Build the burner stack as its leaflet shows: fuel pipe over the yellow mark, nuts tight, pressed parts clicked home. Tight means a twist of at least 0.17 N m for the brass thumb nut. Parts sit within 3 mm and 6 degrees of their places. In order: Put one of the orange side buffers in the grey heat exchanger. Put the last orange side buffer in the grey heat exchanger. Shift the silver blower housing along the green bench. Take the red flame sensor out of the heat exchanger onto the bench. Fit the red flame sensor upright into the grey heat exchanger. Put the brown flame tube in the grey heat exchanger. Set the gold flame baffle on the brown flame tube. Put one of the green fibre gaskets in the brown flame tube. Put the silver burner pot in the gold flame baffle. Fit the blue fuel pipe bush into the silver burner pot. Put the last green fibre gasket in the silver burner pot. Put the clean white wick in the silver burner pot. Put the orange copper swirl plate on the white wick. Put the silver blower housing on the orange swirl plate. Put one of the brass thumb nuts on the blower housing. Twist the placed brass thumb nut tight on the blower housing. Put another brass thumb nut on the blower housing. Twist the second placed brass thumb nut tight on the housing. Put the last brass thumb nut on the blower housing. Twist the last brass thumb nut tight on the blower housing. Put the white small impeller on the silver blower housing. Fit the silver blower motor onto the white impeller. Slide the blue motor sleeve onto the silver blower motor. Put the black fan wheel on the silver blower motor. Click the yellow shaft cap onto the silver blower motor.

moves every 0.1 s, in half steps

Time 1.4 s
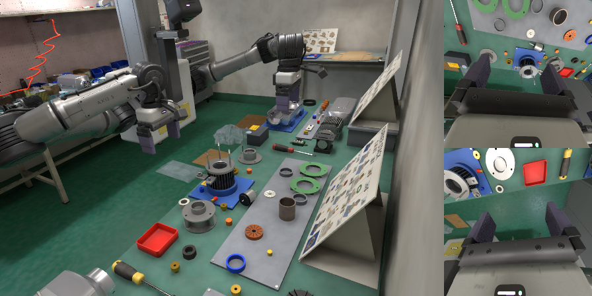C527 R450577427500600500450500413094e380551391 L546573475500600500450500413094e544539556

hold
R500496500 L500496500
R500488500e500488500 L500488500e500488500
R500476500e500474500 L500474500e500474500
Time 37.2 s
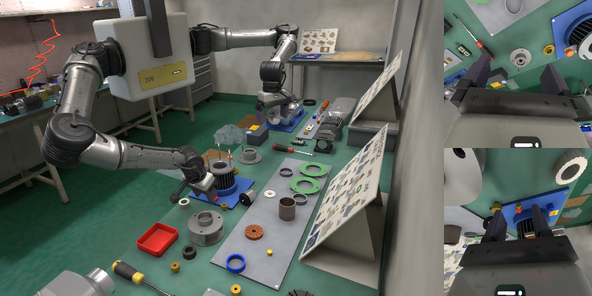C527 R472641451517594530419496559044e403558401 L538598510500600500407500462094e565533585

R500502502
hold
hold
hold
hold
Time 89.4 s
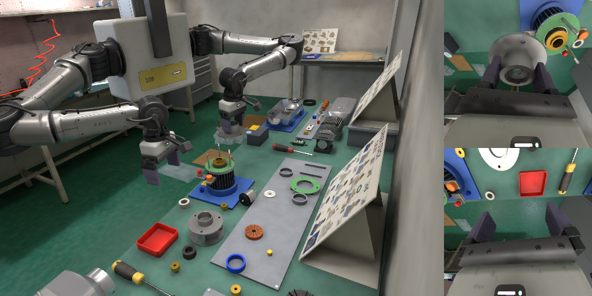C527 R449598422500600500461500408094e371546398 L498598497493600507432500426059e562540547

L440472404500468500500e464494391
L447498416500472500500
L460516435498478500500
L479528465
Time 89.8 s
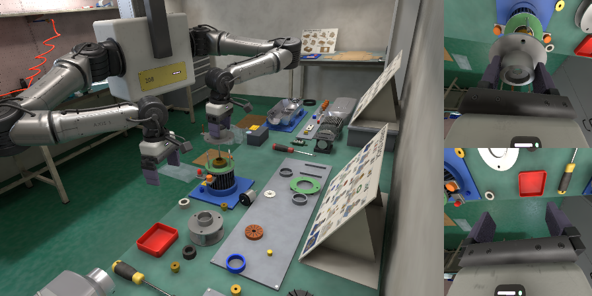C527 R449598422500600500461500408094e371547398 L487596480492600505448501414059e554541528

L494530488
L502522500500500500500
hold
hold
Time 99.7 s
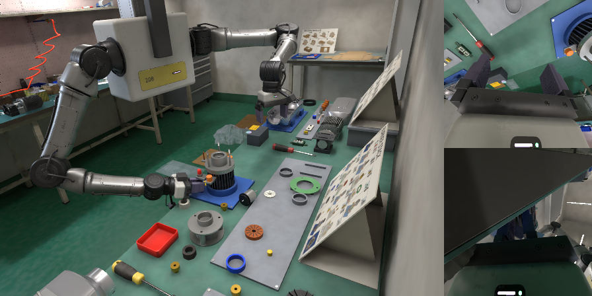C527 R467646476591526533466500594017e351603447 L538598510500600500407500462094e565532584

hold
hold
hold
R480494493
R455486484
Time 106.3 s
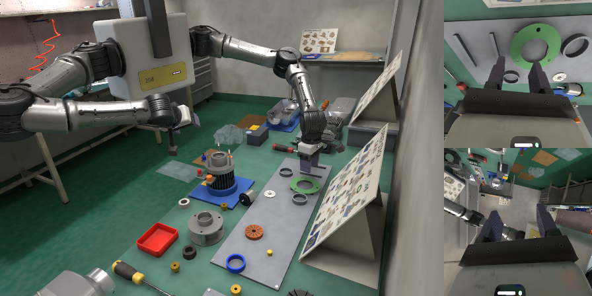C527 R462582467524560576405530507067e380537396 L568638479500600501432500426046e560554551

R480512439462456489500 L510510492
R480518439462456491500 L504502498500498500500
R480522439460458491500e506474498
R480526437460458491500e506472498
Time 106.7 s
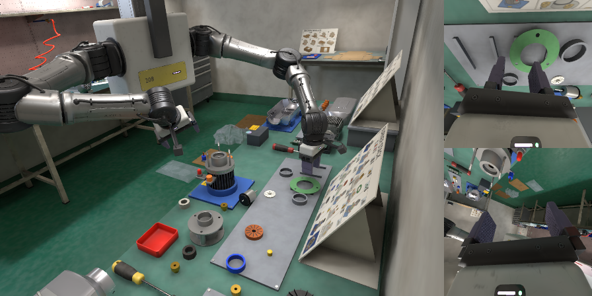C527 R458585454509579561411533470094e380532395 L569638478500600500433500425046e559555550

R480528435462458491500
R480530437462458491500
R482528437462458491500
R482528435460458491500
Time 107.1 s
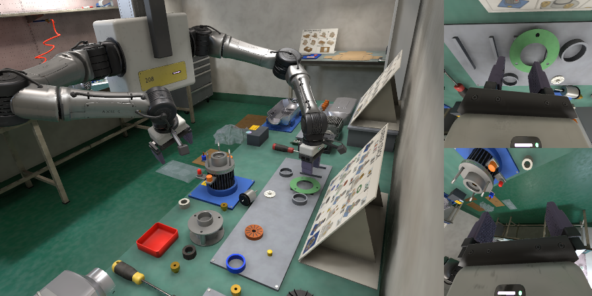C527 R454591441499592539427526437094e380528395 L569638478500600500433500425046e559555550

R482526433460458491500
R482526437462460491500
R484524441466464491500
R488520448470468493500
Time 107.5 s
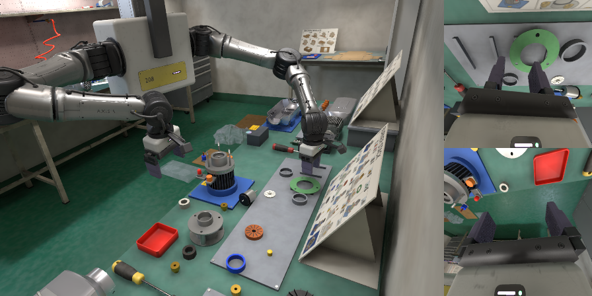C527 R450596428498599513449510415094e378527395 L569638478500600500433500425046e559555550

R490514458476474495500
R493510470482480497500e492490500
R495508482488488496500
R498504490492494498500
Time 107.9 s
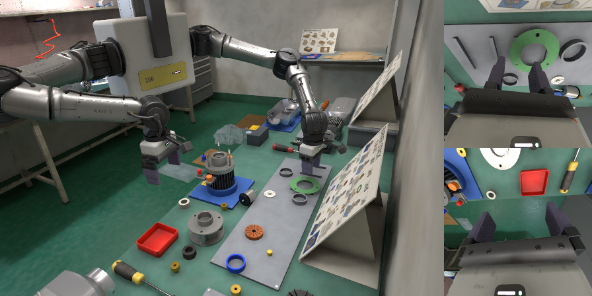C527 R449598422500600501460501408094e376526396 L569638478500600500433500425046e559555550

hold
R500500498
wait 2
L502520502
L502540504
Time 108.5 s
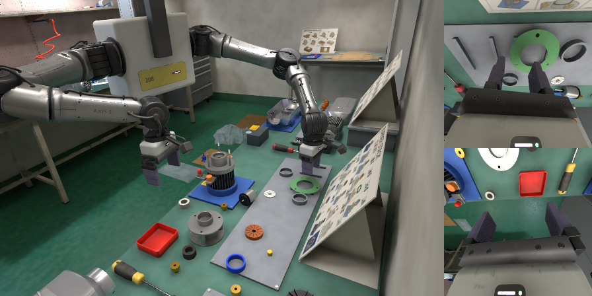C527 R449598422500600500461500408094e376526396 L569639478500600500433500425046e559555550

L500550504e490522488
L500544502
R500500500 L502536500
L502530502
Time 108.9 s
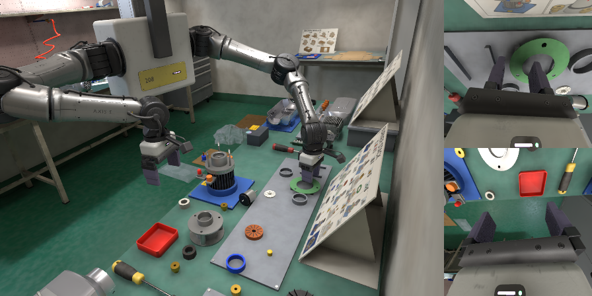C527 R449598422500600500461500408094e376527396 L569649479500600500433500425046e557560547

L498518500
L500506500
hold
L502500502500500500460
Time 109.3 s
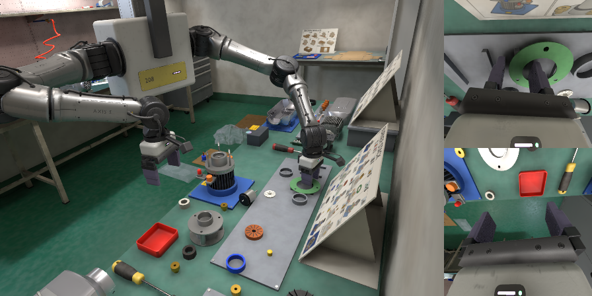C527 R449598422500600500461500408094e376527396 L569651479500600500433500425046e556562547

L500500500500500500460
L500500500500500500460
hold
L500500500500500500462
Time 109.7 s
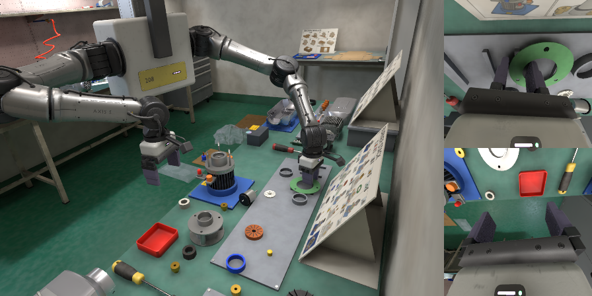C527 R449598422500600500461500408094e376527396 L569651479500600500433500425030e556562547

hold
hold
hold
L494474500
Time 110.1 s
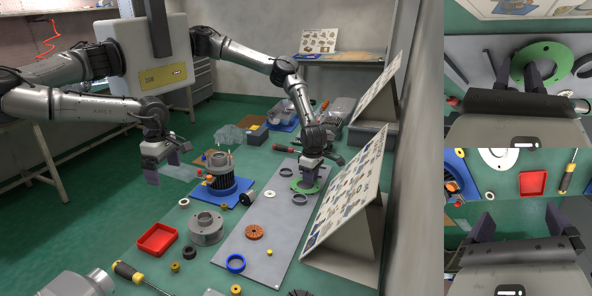C527 R449598422500600500461500408094e376527396 L569651479500600500433500425029e556562547

L486446503
L460420503
L430410509e525444531
L406404509e521444527
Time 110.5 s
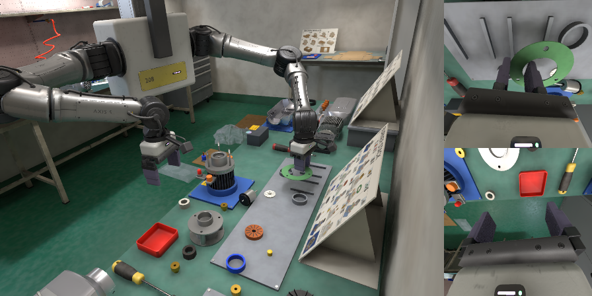C527 R449598422500600500461500408094e376527396 L559634480500600500433500425029e560553552

L400406510e517448521
L396406510
L396408512
L396408510
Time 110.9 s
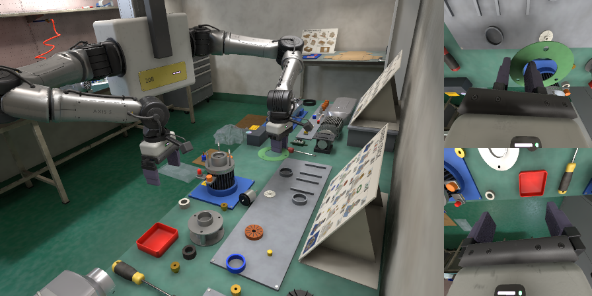C527 R449598422500600500461500408094e376527396 L538615482500600500433500425029e563544556

L394410510
L386420510e499466470
L378436512e492472452
L370464513502498502500
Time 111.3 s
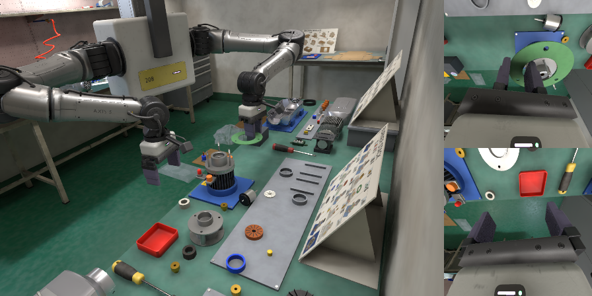C527 R449598422500600500461500408094e376526396 L514600485500600500433500425029e563537550

L370488513
L384510510
L408520509
L446530506
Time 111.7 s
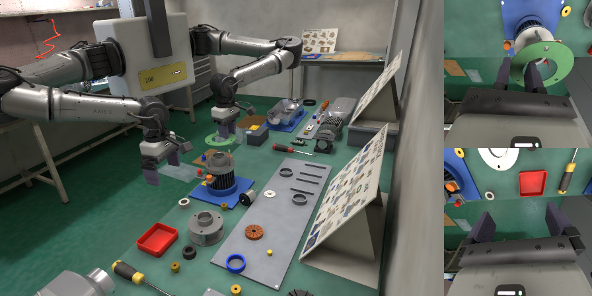C527 R449598422499600500461500408094e376526396 L493602487500600500434500425029e558541536

L480534503
L498524500
hold
L500500500
hold
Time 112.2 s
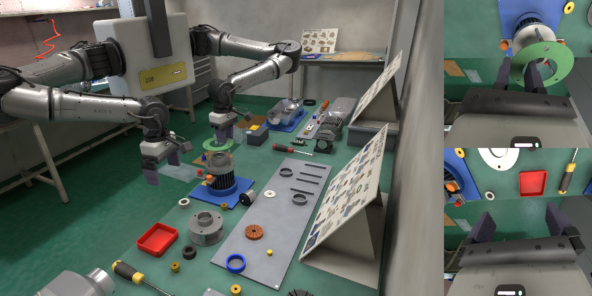C527 R449598422500600500461500408094e376526396 L492606487499600500434500425029e557545534

hold
L500504500
L500508498498500500500
L500510498
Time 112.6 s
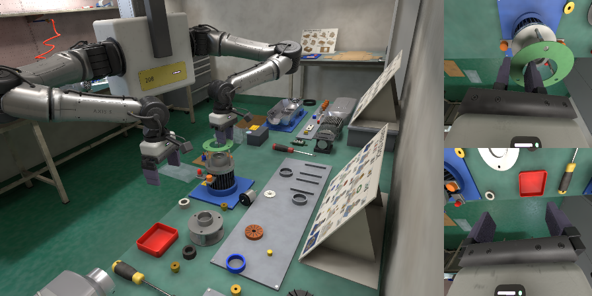C527 R449598422500600500461500408094e376526396 L491607487499600500434499425029e557546534

L500510500
L500510500
L500510500
L500512500
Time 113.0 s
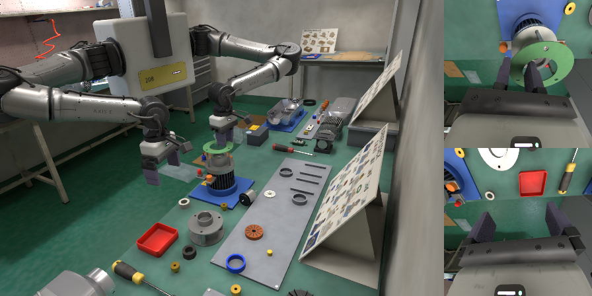C527 R449598422500600500461500408094e376526396 L491609487499600500434499425029e556547535

L500512500
L500512500e498500496
L500510500
L500510500
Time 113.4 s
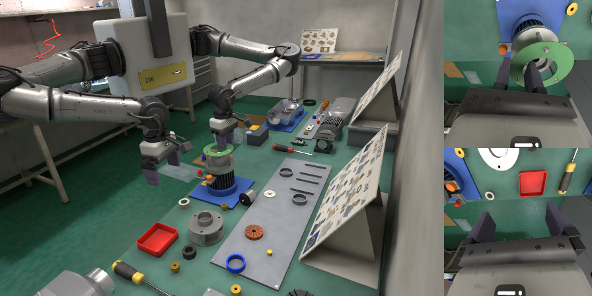C527 R449598422500600500461500408094e376526396 L492611487499600500434499425029e556548534

L500510500
L500512500
L500510500
L500510500
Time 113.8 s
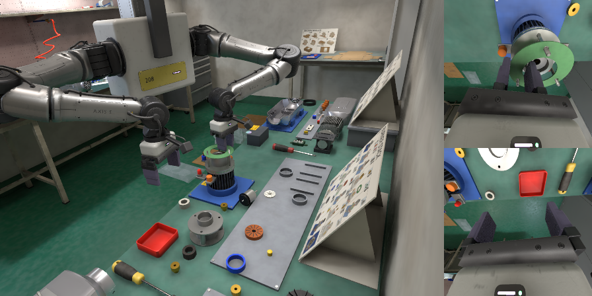C527 R449598422500600500461500408094e376526396 L491614487499600500434499425029e556549535

L500510500
L500512500
L500510500
L500506500
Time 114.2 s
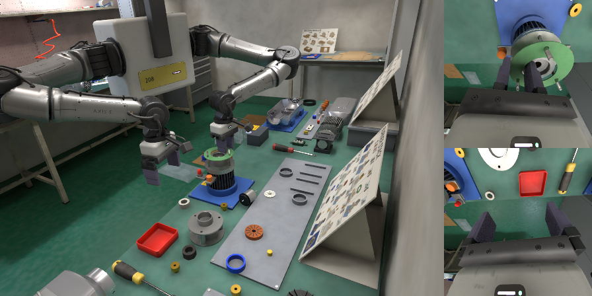C527 R449598422500600500461500408094e376526396 L492616487499600500434499425029e555550535

hold
hold
L500500500500500500510
L500500500500500500508
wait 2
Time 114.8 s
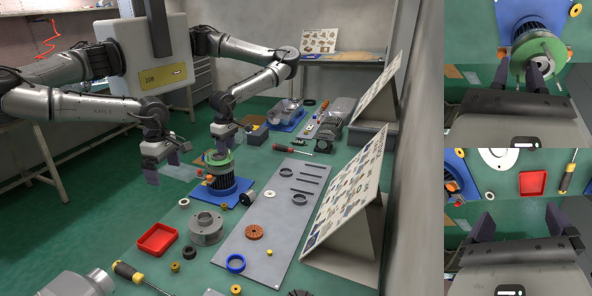C527 R449598422500600500461500408094e376526396 L492616487499600500434499425037e555551535

R500502502500498500460 L500496502
R501518516 L504478504500502500500
R501538534 L516456507500504500500
R504562556500498500500 L553450524500514500500
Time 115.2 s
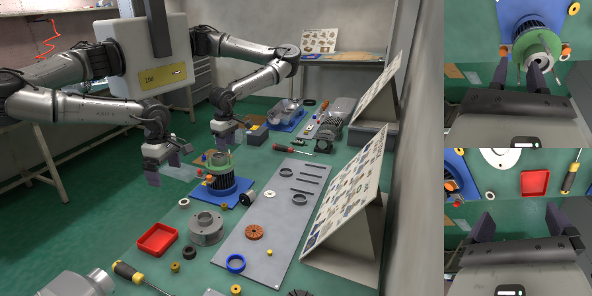C527 R449602425499600500461500408093e378529395 L493611487499600500433499426037e557548536

R507580572 L588456543500524500540
R505592582500496498500 L610464556500532500540e540442617
R503594584 L616470560502534498540e533446625
R503590580500496500500 L614476556502532498540e520456621
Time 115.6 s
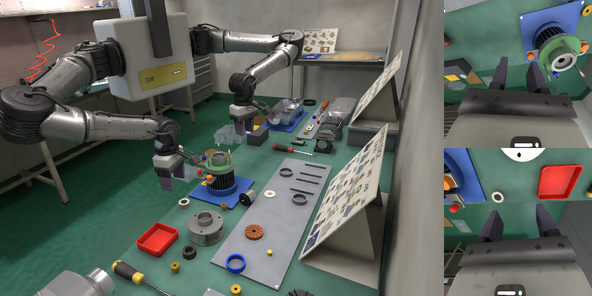C527 R450620441500600500463500407057e390541396 L513603498500600500419500441039e564537558

R505586576 L608478554500530500540e510464620
R504574568502498500500 L594480547500528500540
R502558554 L577484539500524500537
R499542536500498500500 L555488526500516500500
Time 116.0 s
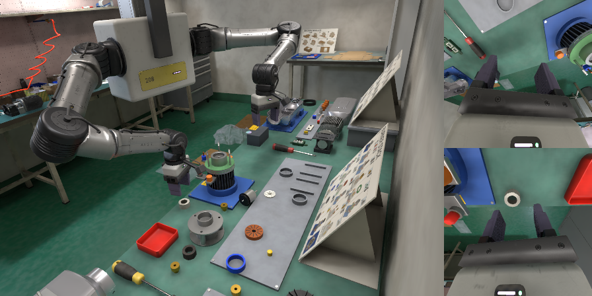C527 R450635455500600501465500406054e401555400 L533599508499600500409499458075e565531579

R499528524 L537492517500510500500
R500514512e512510506 L518496507
Re506498500
hold
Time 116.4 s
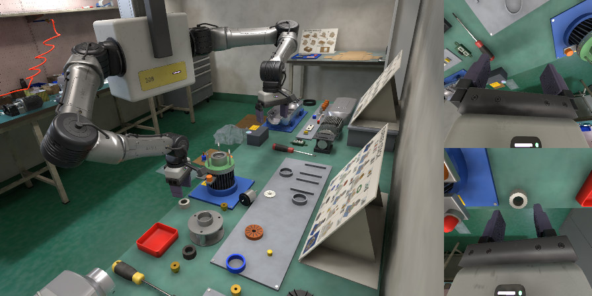C527 R450639458500600500466500406054e404558401 L538598510499600500407499462094e565530584

hold
R500520502
R500540502
R498548502
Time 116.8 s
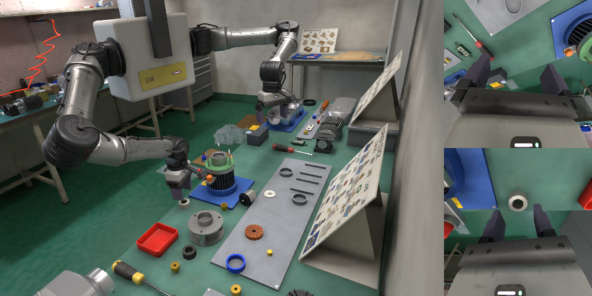C527 R450643458499600500465500406054e404560402 L538598510499600500407499462094e565530584

R498542500
R500536500
R500530500
R500518500
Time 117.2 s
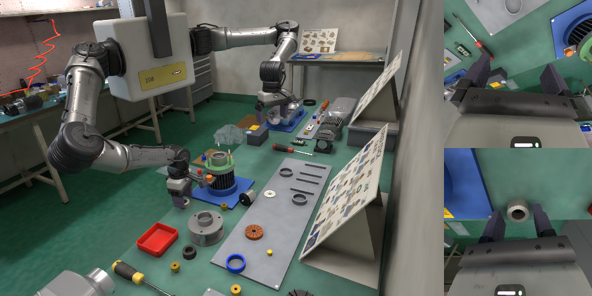C527 R450651458499600500466500406054e404565404 L538598510499600500408499462094e565530584

hold
hold
R500500500500500500460
R500500500500500500460
R500500500500500500460
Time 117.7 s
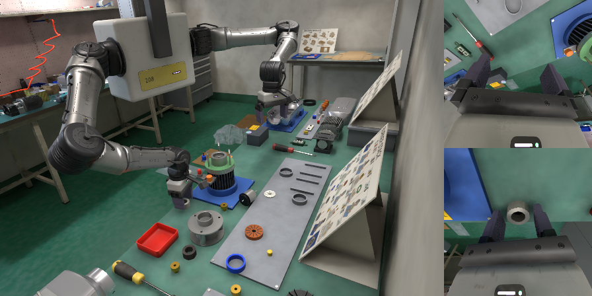C527 R450652458500600500466500406054e404565404 L538598510499600500408499462094e565530584

hold
R500500500500500500460
R500500500500500500461
hold
hold
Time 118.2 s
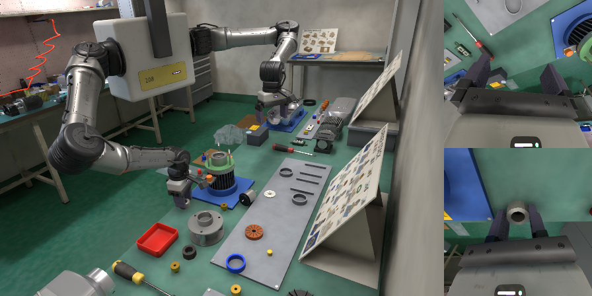C527 R450652458500600500466500406039e404565404 L538598510499600500408499462094e565530584

R500474500e502480492
R500444500e501464486
R506408508e503452482
R513388522e515450485
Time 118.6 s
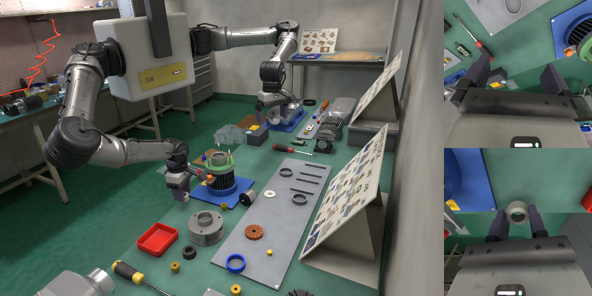C527 R450641459500600500465500406039e404559402 L538598510499600500408499462094e565530584

R526382545e544452492
R534388563e570458503
R541394577e591464515
R547398578e601466526
